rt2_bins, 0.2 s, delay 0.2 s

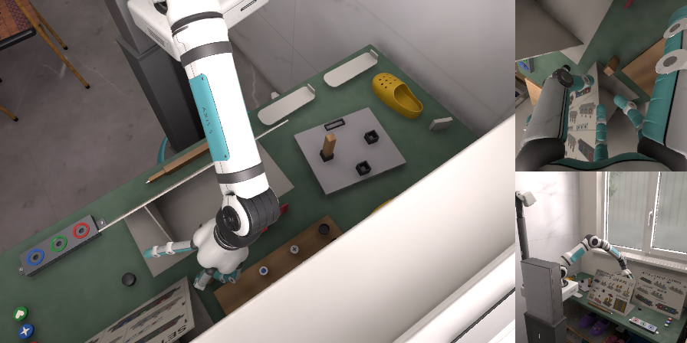R 587 -382 138, -19 -40 -90, 90 -44 0, 46, tips 0 -31 146, 112 -36 130, 18 25 147, -18 25 147, -112 -36 129. Camera 800 -388 867, -36 28 -89, 68 73 -5

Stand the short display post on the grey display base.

0 128 128 113 128 128 128 182 128 128 128 128 128 128 128 128 128 128 128 128 128 128 128
